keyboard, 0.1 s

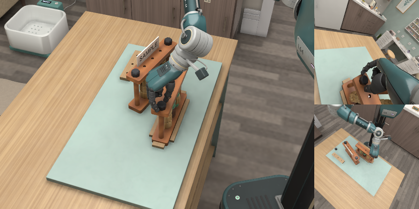R 9 873 844, 0 100 0, -96 0 -29, 13, tips 0 26 125, 30 63 126, 7 45 69, -10 42 61, -22 41 56. Base. Camera 1064, 0 72 69, 100 0 0

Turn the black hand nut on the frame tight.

> x12 thumb 4 3 0 index -3 -4 -1
